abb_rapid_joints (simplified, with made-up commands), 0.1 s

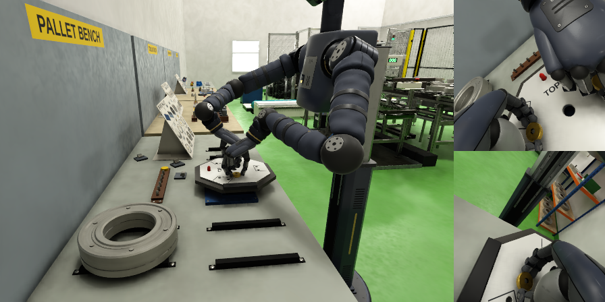R joints 66 10 -88 75 104 -91 -105, 409 11 81, 0 0 -100, -98 20 0, 23, tips 15 27 124, 24 66 126, 6 65 126, -10 40 64, -21 39 58. L joints 27 47 -63 131 9 -85 71, 404 151 82, 0 0 -100, -100 -1 0, 26, tips 15 -24 124, 24 -65 126, 6 -65 126, -10 -40 66, -22 -39 60. Torso joints 811. Base. Camera 496 1029 463, -6 -94 -32, -100 7 0
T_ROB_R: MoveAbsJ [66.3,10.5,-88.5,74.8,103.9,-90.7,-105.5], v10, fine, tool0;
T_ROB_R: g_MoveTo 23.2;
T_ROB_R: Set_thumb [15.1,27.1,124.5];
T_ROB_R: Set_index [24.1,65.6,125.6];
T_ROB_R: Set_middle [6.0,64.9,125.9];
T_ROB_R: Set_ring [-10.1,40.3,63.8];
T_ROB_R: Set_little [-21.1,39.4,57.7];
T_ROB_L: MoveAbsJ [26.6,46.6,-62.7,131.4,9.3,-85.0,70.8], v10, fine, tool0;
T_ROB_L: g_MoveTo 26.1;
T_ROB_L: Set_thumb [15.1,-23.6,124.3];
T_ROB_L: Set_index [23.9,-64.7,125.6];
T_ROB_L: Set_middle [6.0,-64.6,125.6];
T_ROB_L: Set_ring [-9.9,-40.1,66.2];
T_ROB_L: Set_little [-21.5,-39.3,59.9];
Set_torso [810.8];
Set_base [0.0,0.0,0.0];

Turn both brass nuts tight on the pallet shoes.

T_ROB_R: g_MoveTo 8.5;
T_ROB_R: Set_thumb [16.0,39.7,121.7];
T_ROB_R: Set_index [23.1,60.5,123.6];
T_ROB_R: Set_middle [6.0,57.9,122.9];
T_ROB_R: Set_ring [-10.2,40.4,61.7];
T_ROB_R: Set_little [-20.5,39.3,56.1];
T_ROB_L: g_MoveTo 8.5;
T_ROB_L: Set_thumb [16.1,-36.2,121.8];
T_ROB_L: Set_index [22.9,-59.1,124.1];
T_ROB_L: Set_middle [6.0,-59.6,123.0];
T_ROB_L: Set_ring [-9.9,-40.0,63.8];
T_ROB_L: Set_little [-20.7,-39.3,57.7];
Set_base [0.1,0.0,0.0];
